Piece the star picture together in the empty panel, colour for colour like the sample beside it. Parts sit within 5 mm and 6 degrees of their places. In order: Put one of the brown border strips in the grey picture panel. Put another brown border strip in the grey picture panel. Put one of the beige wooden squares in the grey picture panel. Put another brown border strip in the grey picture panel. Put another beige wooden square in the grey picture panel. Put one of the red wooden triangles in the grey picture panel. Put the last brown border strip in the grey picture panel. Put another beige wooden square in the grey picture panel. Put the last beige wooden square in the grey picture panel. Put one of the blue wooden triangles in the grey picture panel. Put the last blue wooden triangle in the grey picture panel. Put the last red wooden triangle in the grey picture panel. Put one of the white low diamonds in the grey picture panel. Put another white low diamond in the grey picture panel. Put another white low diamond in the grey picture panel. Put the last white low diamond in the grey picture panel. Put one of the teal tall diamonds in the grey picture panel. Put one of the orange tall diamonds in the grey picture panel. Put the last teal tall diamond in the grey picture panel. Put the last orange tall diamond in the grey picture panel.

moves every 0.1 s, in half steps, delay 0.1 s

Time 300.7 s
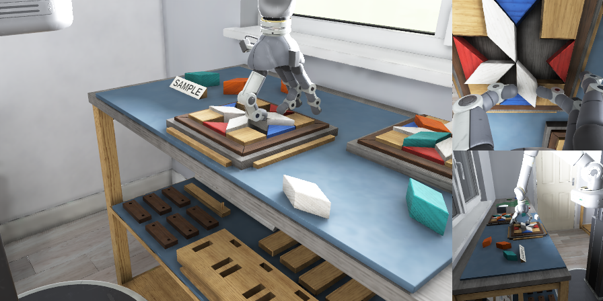C524 R520579465501600502581498559032t500470658i530606670m500526660r470606671e470423465

R503506497
R500504497500498500500
hold
R502502499
hold
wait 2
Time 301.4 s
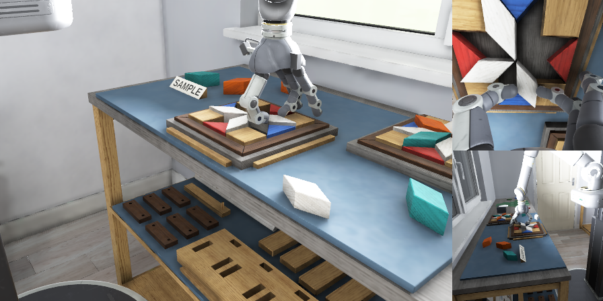C524 R521580464502600502580497561033t500470658i530606670m500526660r470606671e471424464

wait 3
Rt500502499m500496499
Rt500501500m500499500
Rt500499500m500501500
Rt500498500m500502500
Rt500496500m500504500
Rt500495500m500505500
Rt500495500i500509494m500507500r500509494
Ri500513491r500514490
Ri500513491r500514490
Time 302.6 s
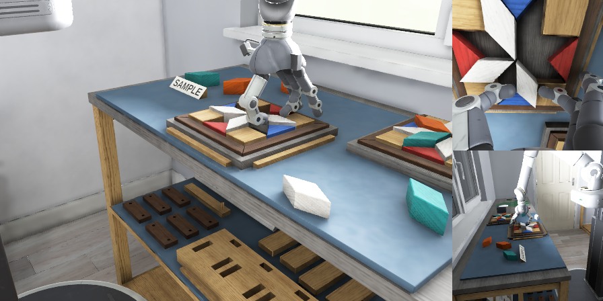C524 R521580464502600502580497560043t500465658i530608669m500531660r470608670e471424464

Ri500510493r500510492
Ri500507495
Rr500502498
Ri500501499r500504496
R500498500i500501499
